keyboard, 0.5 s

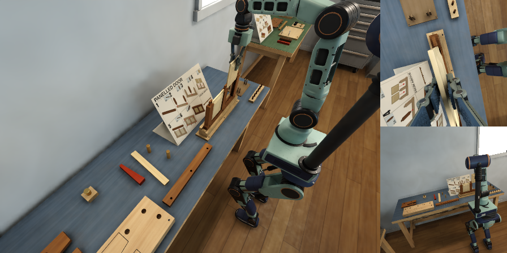R 242 508 895, 1 100 -2, 83 -2 -56, 15. Base. Camera 835, 1 74 67, 100 -1 0

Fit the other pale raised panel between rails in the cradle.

> f34 x15
